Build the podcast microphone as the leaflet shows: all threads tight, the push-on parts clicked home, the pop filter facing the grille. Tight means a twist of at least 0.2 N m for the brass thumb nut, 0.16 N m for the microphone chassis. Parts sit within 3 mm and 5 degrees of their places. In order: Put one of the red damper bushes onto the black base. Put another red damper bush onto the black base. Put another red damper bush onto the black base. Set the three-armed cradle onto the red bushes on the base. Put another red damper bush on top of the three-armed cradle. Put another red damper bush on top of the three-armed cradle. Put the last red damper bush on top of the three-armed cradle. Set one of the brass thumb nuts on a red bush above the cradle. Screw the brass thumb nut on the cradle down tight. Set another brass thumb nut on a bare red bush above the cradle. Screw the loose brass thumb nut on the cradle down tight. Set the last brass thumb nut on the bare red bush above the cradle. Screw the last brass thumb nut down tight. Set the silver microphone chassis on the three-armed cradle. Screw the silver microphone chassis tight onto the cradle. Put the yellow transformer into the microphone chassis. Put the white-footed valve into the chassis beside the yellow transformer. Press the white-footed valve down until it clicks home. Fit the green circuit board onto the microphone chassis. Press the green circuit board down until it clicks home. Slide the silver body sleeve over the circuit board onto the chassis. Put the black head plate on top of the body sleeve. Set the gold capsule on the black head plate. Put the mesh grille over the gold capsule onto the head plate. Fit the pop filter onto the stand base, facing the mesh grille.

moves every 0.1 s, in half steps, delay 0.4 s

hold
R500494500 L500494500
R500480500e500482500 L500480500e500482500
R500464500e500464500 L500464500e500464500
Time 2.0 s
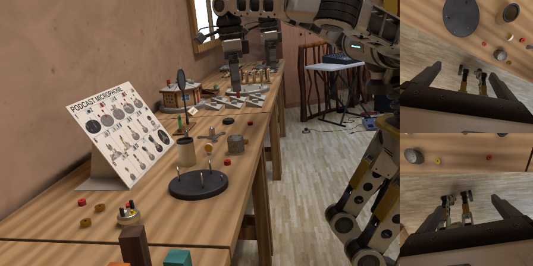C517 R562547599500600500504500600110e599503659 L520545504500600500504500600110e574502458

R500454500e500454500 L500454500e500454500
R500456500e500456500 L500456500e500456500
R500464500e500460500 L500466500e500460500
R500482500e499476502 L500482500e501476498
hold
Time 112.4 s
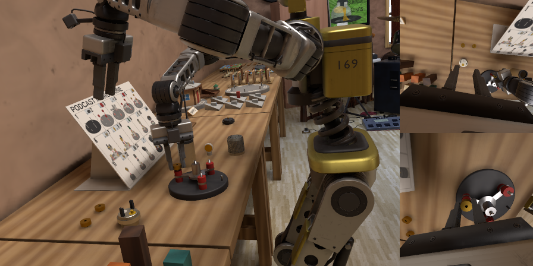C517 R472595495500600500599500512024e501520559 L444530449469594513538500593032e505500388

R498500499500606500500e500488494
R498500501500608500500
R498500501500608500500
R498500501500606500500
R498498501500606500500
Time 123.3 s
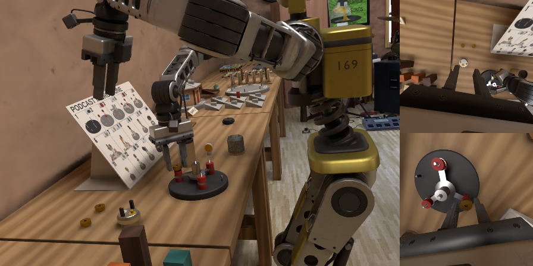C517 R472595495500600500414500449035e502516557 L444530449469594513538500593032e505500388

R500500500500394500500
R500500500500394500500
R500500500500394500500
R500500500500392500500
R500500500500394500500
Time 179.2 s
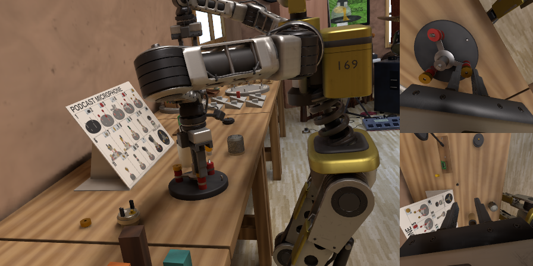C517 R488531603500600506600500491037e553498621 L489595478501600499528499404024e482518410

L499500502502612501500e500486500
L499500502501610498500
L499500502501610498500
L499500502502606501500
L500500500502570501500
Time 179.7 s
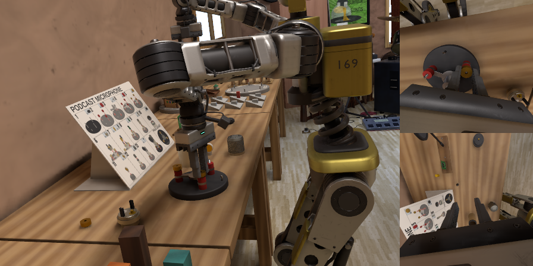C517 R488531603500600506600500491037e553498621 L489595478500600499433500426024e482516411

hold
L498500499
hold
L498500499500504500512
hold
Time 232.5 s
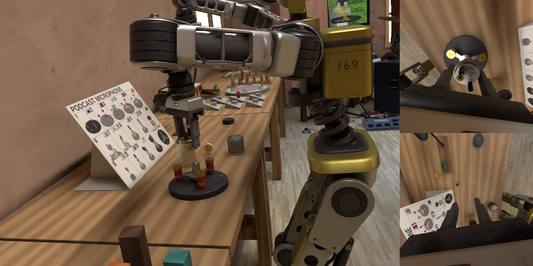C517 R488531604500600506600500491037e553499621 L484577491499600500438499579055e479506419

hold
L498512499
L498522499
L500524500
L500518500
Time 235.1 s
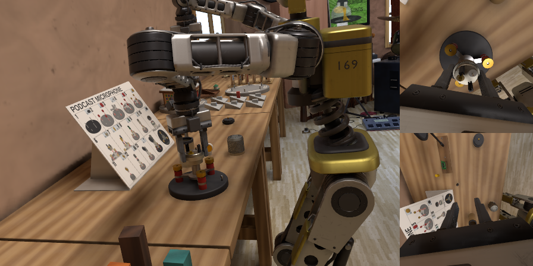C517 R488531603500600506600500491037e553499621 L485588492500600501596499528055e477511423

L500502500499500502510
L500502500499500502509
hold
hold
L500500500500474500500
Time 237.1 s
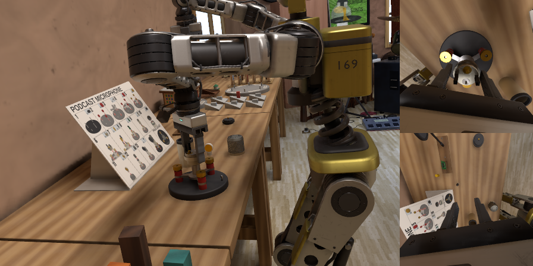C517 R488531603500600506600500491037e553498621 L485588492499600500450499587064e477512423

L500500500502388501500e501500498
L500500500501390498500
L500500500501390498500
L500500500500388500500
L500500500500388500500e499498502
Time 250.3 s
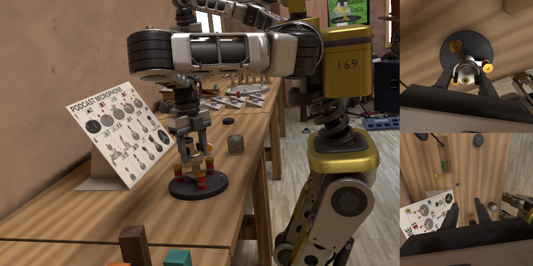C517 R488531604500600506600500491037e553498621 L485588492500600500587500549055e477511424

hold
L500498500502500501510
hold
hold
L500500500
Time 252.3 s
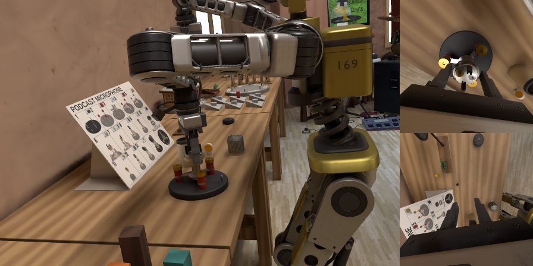C517 R488531603500600506600500491037e553498621 L485588492499600500469500595065e477511423

L500500500500388500500e499498502
L500500500501388498500
L499500502501390498500
L500500500500388500500
L500500500500388500500e500498500
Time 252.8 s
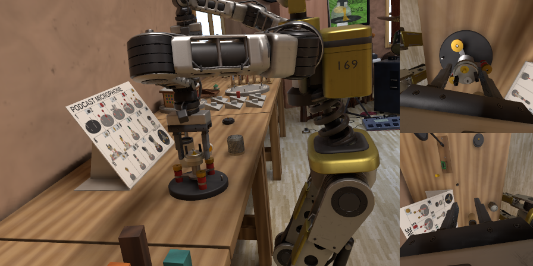C517 R488531603500600506600500491037e553499621 L485588492500600500405499533065e477512423

L500500500500390500500
L500500500500390500500
L500500500500388500500
L500500500500388500500e500498500
L500500500500388500500
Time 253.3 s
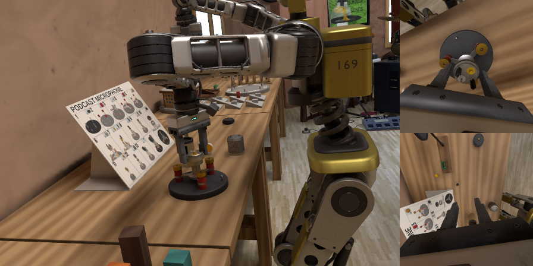C517 R488531603500600506600500491037e553498621 L485588492500600501430500428065e477512423

L500500500501390498500
L501500498502390499500
L501500498500388500500e500498500
L500500500500396500500
L499500502500434500500
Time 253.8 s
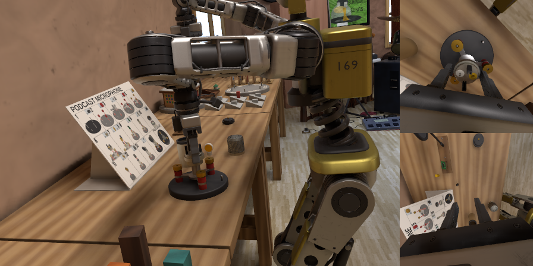C517 R488531603500600506600500491037e553499621 L485588492499600500516500401065e477513423

hold
L500500500500496500500
hold
L500500500500500500479
hold
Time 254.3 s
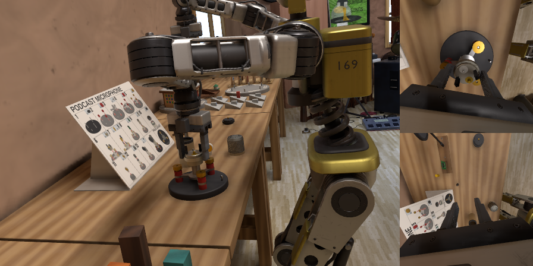C517 R488531603500600506600500491037e553499621 L485588492499600501587501452065e477513422

hold
hold
L500500500500526500500
L500500500500570500500
L500500500500600500500e500494500
L500500500500608500500
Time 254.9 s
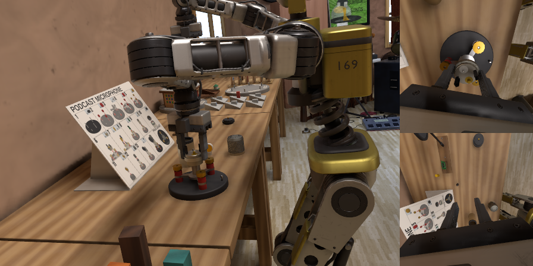C517 R488531603500600506600500491037e553499621 L485588492499600501588501452055e477513422

L500500500499610502500
L500500500499612502500
L500500500499612502500e500494500
L500500500499612502500
L500500500499612502500
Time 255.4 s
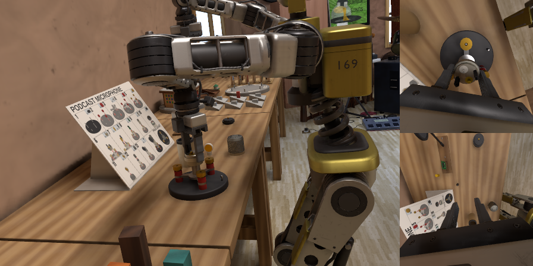C517 R488531603500600506600500491037e553498621 L485588492500600501542501409055e477513423

L500500500499612502500
L500498500499612502500e500492500
L500498500499610502500
L500498500499610502500
L500498500501612502500e501494498
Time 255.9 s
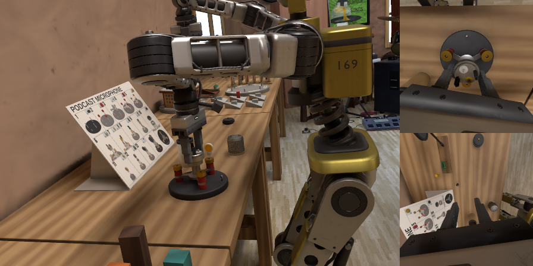C517 R488531603500600506600500491037e553499621 L485588492500600501444501417055e477513423

L500498500501612502500
L498498499501612502500
L498498499501612502500
R500500500 L498498499501612502500e501494502
L498498499501610502500
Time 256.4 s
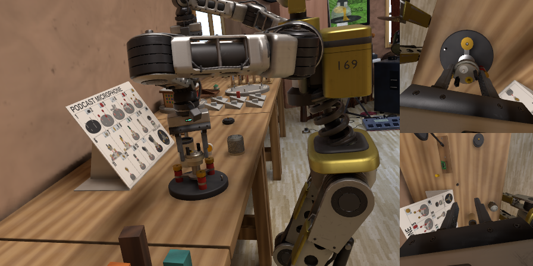C517 R488531603500600506600500491037e553498621 L485588492501600501400501505055e477512423

L498498499501610502500
L498498499503612503500
L498498499503612503500e502494499
L498498499503612503500
L498498499504612501500
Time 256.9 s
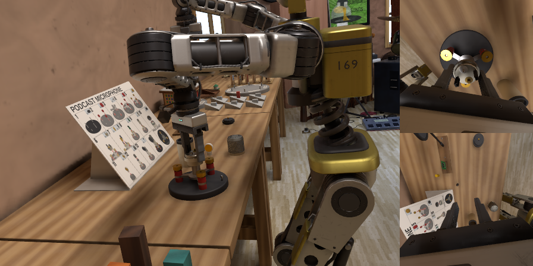C517 R488531604500600506600500491037e553499621 L485588492501600500453501588055e477511424

L498498499502612501500
L498498499502612501500e502496494
L498498501502610501500
L499498502502610501500
L499498502502586501500
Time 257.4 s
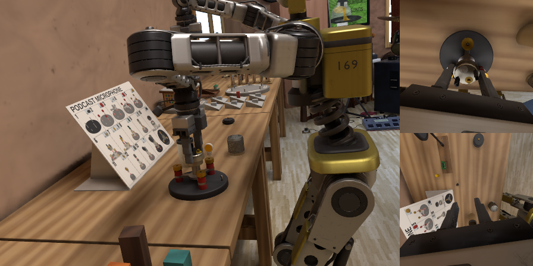C517 R488531604500600506600500491037e553499621 L485588492500600499551501586055e477511424

L500498500502544501500
hold
hold
L499498502500500500510
L499498502500500500509
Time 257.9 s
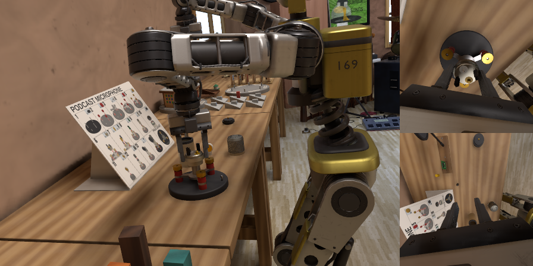C517 R488531603500600506600500491037e553499621 L485588492499600500599501513055e477511424

L500498500500492500500
L501500498502454499500e502494499
L501500498502414499500
L500500500501394498500
L500500500500388500500
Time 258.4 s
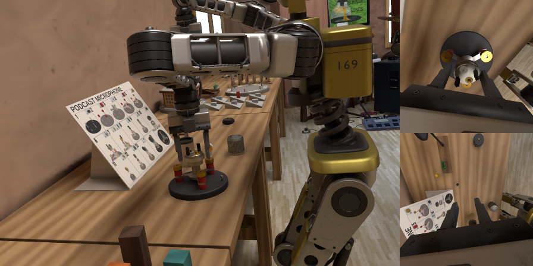C517 R488531603500600506600500491037e553499621 L485588492499600500600501502065e477511424

L500500500500388500500e499500502
L500500500501388498500
L500500500501388498500
L500502500501390498500e500500500
L500500500500390500500
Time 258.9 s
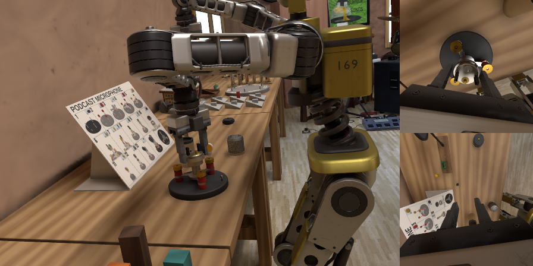C517 R488531603500600506600500491037e553499621 L485588492499600501573500569064e477511423

L500500500500388500500
L502500501500388500500
L500500500501388498500e501498498
L500500500502390499500
L500500500500390500500
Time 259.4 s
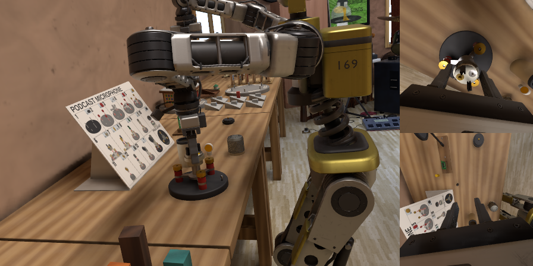C517 R488531603500600506600500491037e553498621 L485588492500600501479499598064e477511423

L500500500500388500500
L500500500500388500500e500496500
L500500500501388498500
L500500500501390498500
L500500500500390500500
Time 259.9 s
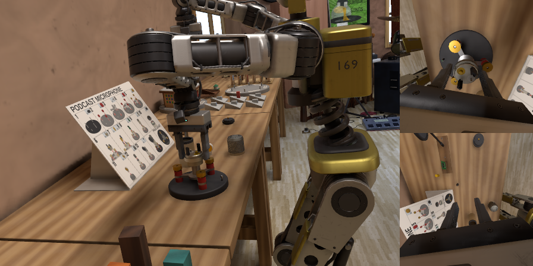C517 R488531603500600506600500491037e553499621 L485588492500600501409499542064e477512423

L500500500500388500500
L500500500500388500500e499498502
L500500500500388500500
L500500500500390500500
L500500500501390498500
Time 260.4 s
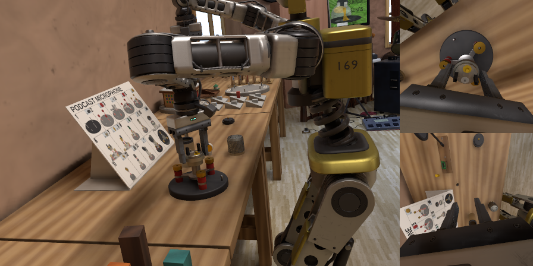C517 R488531603500600506600500491037e553499621 L485588492500600501423500436064e477512423

L500500500501388498500e501500498
L500500500500388500500
L500500500500390500500
L500500500500396500500
L500500500500434500500e499498502
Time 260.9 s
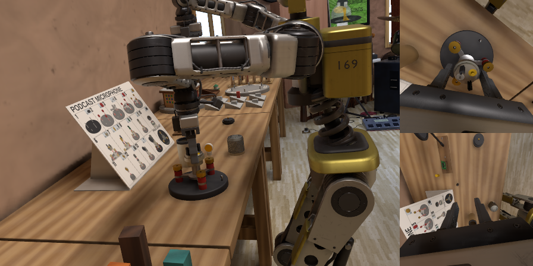C517 R488531603500600506600500491037e553498621 L485588492500600501515501401064e477513423

L500500500500476500500
hold
hold
L500500500500500500480
hold
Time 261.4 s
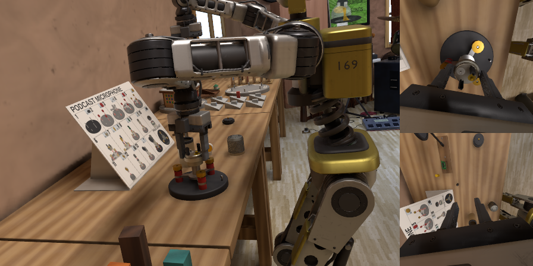C517 R488531603500600506600500491037e553499621 L485588492499600500587501450064e477514423

hold
hold
L500500500500508500500
L500500500500546500500
L500500500500586500500
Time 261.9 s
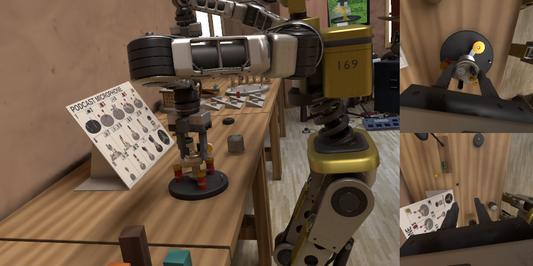C517 R488531603500600506600500491037e553499621 L485588492500600500588501452055e477513423

L500500500500604500500e501494498
L500500500500608500500
L500500500499610502500
L500500500499608502500
L500500500499608502500e499494502
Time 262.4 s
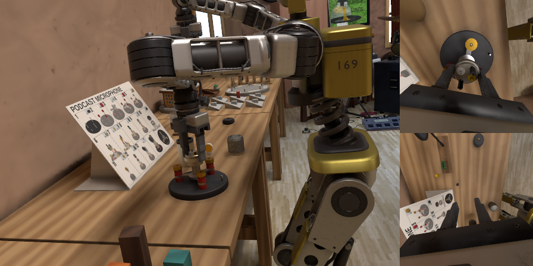C517 R488531603500600506600500491037e553499621 L485588492500600501560501420055e477514422

L500500500499610502500
L500498500499610502500
L500498500499610502500
L500498500499610502500e500494500
L500498500499608502500
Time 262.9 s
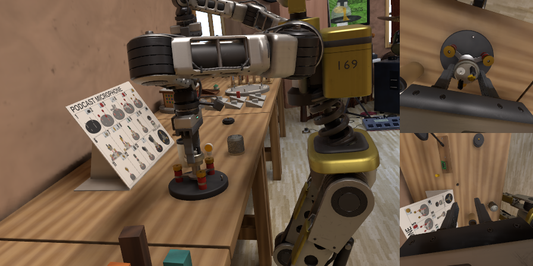C517 R488531603500600506600500491037e553498621 L485588492500600501465501406055e477513423

L500498500499608502500
L500498500499610502500e500494500
L500498500501610502500
L498498499501608502500
L498498499501608502500e501494498
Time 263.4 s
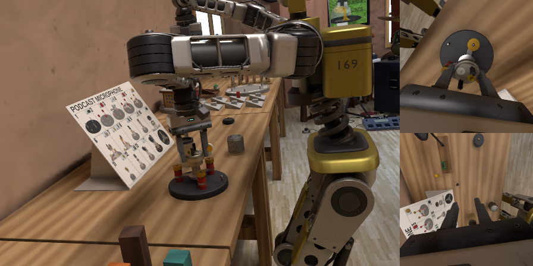C517 R488531603500600506600500491037e553498621 L485588492501600501402501480055e477512423

L498498499501610502500
L498498499501610502500
L498498499501610502500
L498498499503608503500e502492499
L498498499503608503500
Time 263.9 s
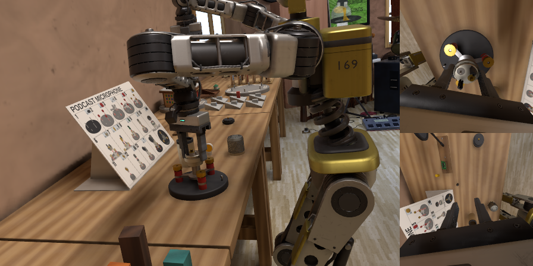C517 R488531603500600506600500491037e553498621 L485588492501600500430501572055e477512423

L498498499503610503500
L498498499502610501500
L498498499502608501500
L498498499502608501500e502494499
L498498499502610501500
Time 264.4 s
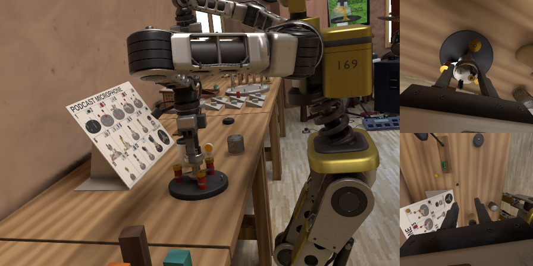C517 R488531604500600506600500491037e553498621 L485588492500600500524500597055e477511424

L500498500500602500500
L500498500500566500500
hold
hold
hold
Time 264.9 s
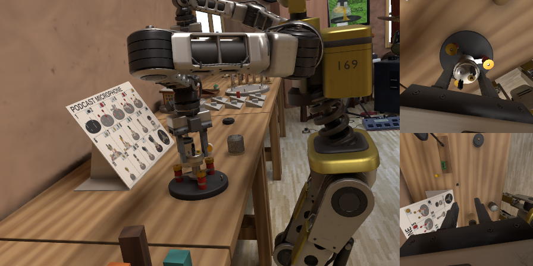C517 R488531604500600506600500491037e553499621 L485588492500600500595500533055e477510424

R482524511504490499500 L500498500500506500512
R463548527509480498500 L500494500
R448566535513474500500 L500474500
R443574538514472502500 L500450500
R443580540514470502500 L500436500500498500500
R442580541516470503500 L497432497502494501500e514464481
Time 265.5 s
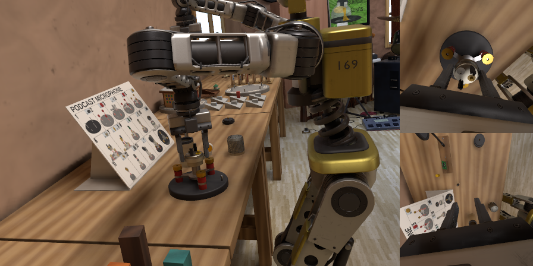C517 R487532604500600507600500493037e552499621 L485588492499600501599500515067e477511423

R441580539515470504500 L484430485506484500500e523466463
R439580538513472504500 L471426471510472501500
R439580538513472506500 L458430459510466503500
R439580537515470506500 L450438450510464503500
R441580537513470506500 L447444445511464505500
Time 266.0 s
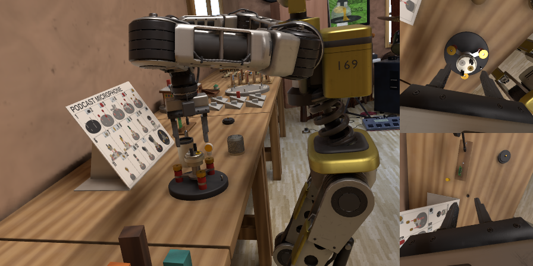C517 R472552614497598519598500519037e544505619 L485575492499600501599501516067e479504421

R444582534512472508500 L446448443511464505500
R452588530510476507500e474534482 L445450445509466505500
R462588522508480507500e475538485 L445452445508466507500e536502461
R478576512505486506500e484536489 L447452445508464509500e535498466
R491560504 L449452446508464509500
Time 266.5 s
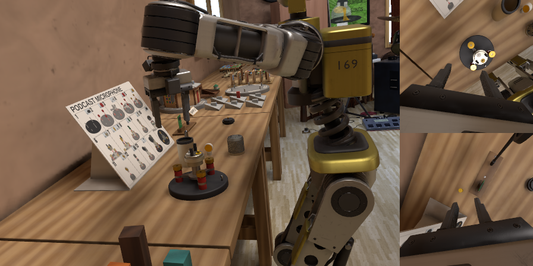C517 R456574624487595528590499544037e535514616 L474557480495599510590500544067e489501404

R498532501501498502500 L451454446508464509500
L449454448506464508500
R500500500 L451454448506466508500
L452454449505466510500
L457462454505470510500
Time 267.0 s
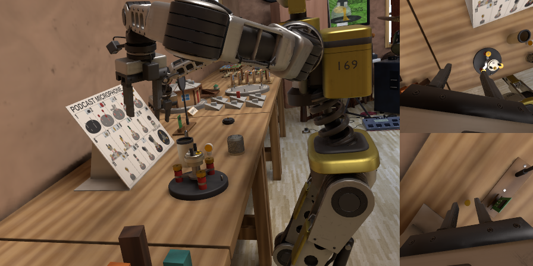C517 R448595629478593531582500558037e529523612 L460544465484598516571500571067e499502393

L465470463504476507500
L479484477501486504500
L493494494499494502500
hold
hold
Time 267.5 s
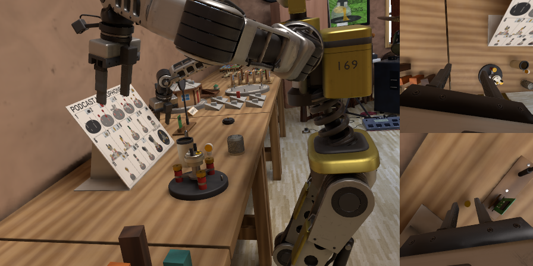C517 R448596629478592532581500558037e529524612 L447532452472595515545500589067e503503389

hold
hold
L500502500
hold
L500502500
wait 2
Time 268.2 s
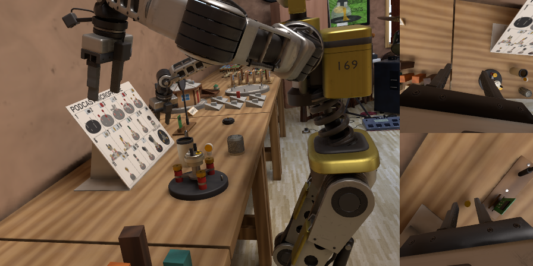C517 R448596629478592531582500558037e529524612 L444530449469594513539500592067e504503389

R500514500
R500530500
R500538500
R500532500
R500522500
R500512500
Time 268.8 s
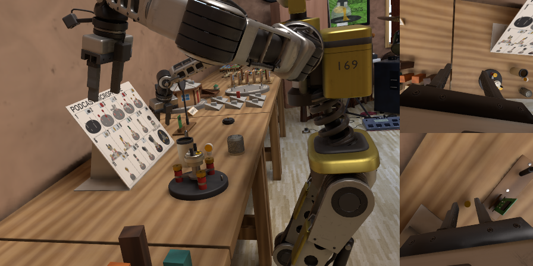C517 R448598629477592531582500558037e529525612 L444530449469594513539500592067e504503389

R500506500
hold
hold
R500500500500500500463
hold
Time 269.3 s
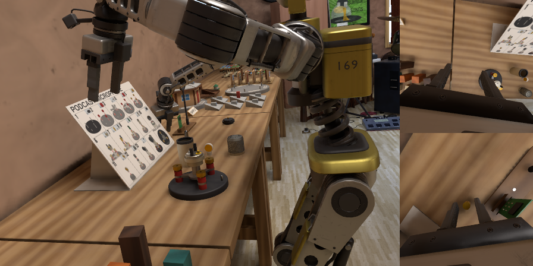C517 R448604629478592531582500558037e528528610 L444530449469594513539500592067e504503389

hold
hold
hold
hold
R501468498500494500500
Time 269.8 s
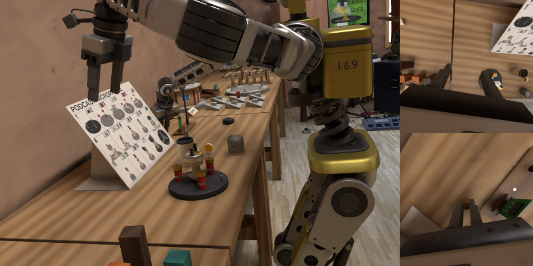C517 R448604629478592531582500558015e528528610 L444530449469594513539500592067e504503389

R501434496500486500500
R502410486500476500500
R505406474501468498500
R509416461501462498500
R515432450499462498500
R518448439498462499500
R521462429498462499500
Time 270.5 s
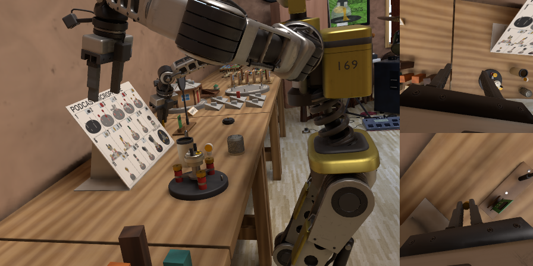C517 R448593628474592529575500566015e531523614 L444530449469594513539500592067e504503389

R523476421499462498500
R525486414499462496500
R529498406499460496500
R532504403499460498500e502494501
R531506401499462498500e500494500
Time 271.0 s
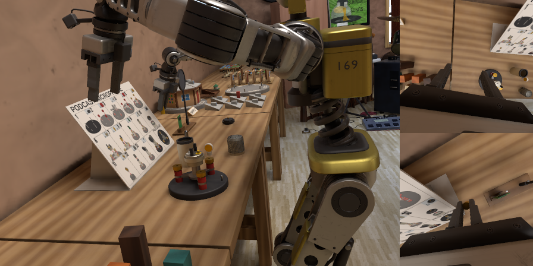C517 R452576614467592518548500588015e540515619 L444530449469594513539500592067e504503389

R532504397499462498500e493494496
R533502395499462498500
R531498392499462498500
R532492391498462499500
R532492391498462499500
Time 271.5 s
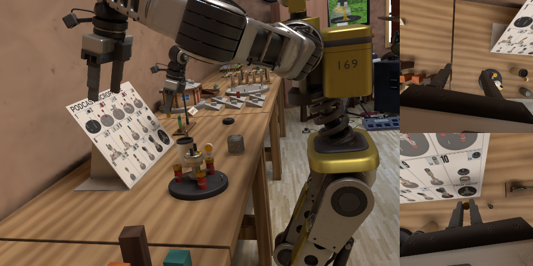C517 R461575586465593504510499600015e542513620 L444530449469594513539500592067e504502389

R532488391500462500500
R530486388500462500500e456486466
R530482388499462502500e455480462
R530480390498464501500
R529476392498464501500
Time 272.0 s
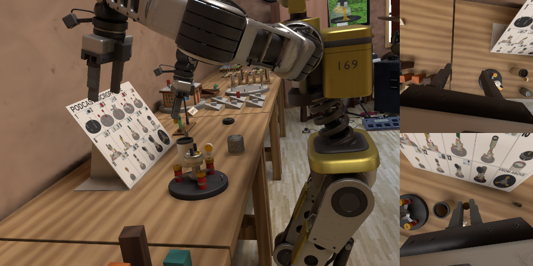C517 R469573557466594491474500597015e536512616 L444530449469594513539500592067e504503389

R530476390498464501500
R528476389498464501500
R529480392498462501500
R528486396498462501500
R527492400498462501500e461494433
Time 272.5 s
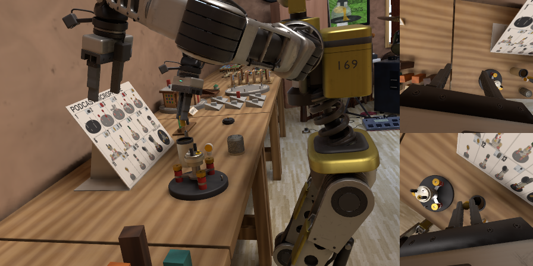C517 R477569530470593481446500584015e524508605 L444530449469594513539500592067e504503389

R524502411498462501500
R522514425498464501500
R516532453498472499500
R506540479498482499500
R502528494
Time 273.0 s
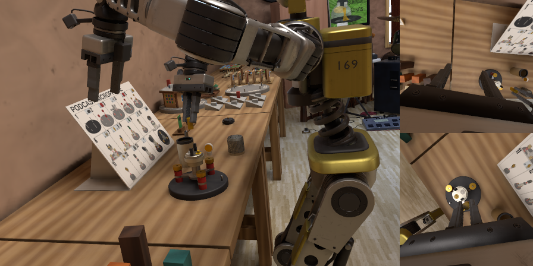C517 R485564499478593469418500558015e511506588 L444530449469594513539500592067e504503389

R500510500500498500500
hold
hold
R501504502499500502500
R501510502
